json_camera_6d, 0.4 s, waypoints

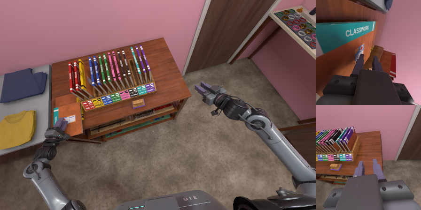R 224 -101 611, -44 -58 69, 87 -46 18, 28. L -614 106 741, -13 -72 68, -5 -68 -73, 28. Base. Camera 790, 0 -36 -93
{"right": {"position": [0.224, -0.101, 0.611], "rotation": [-0.216, -0.676, -0.705, 0.870, -0.461, 0.176], "gripper": 0.028}, "left": {"position": [-0.614, 0.106, 0.741], "rotation": [-0.990, 0.131, -0.051, -0.052, -0.676, -0.735], "gripper": 0.028}, "base": [0.000, 0.000, 0.000]}

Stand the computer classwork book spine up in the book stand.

{"right": {"position": [0.224, -0.101, 0.611], "rotation": [-0.215, -0.675, -0.705, 0.870, -0.461, 0.175], "gripper": 0.028}, "left": {"position": [-0.624, 0.236, 0.702], "rotation": [-0.990, 0.135, -0.049, -0.034, -0.551, -0.834], "gripper": 0.028}, "base": [0.000, 0.000, 0.000]}
